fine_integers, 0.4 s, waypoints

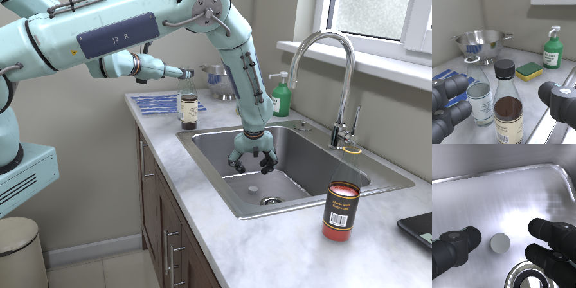R 610 -636 827, 49 3 -87, 30 -94 14, 48, tips 0 -36 176, 15 35 178, -15 35 178. L 612 -363 1110, 93 -27 -26, -28 -96 -1, 73, tips 0 49 177, 15 -47 178, -15 -47 178. Camera -421 -767 1335, 90 22 -39, 25 -97 3
60952,-63551,82702,29414,5098,7880,4805,0,-3577,17629,1517,3496,17785,-1517,3460,17778,61250,-36343,111050,23440,-3400,18045,7343,0,4860,17664,1517,-4738,17800,-1517,-4729,17792

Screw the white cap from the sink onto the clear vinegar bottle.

61742,-64057,81341,29348,5055,7887,4854,0,-3605,17636,1517,3487,17792,-1517,3512,17768,63908,-33786,112381,23240,-5667,16233,7395,0,4885,17667,1517,-4713,17801,-1517,-4766,17796
